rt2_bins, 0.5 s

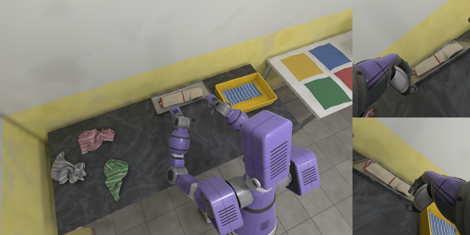R 614 -104 192, 26 -1 -97, 96 -4 26, 30, tips 15 24 124, 21 69 125, 4 69 125, -13 70 121. L 623 129 193, 26 -2 -97, -96 4 -26, 30, tips 15 -24 124, 21 -69 125, 4 -69 125, -12 -70 122. Base. Camera 25 374 1308, 45 -19 -87, -38 -92 0

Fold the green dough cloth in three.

0 128 128 128 128 128 128 175 128 128 128 128 128 128 128 128 128 128 128 128 128 128 128 128 128 128 175 128 128 128 128 128 128 128 128 128 128 128 128 119 200 128
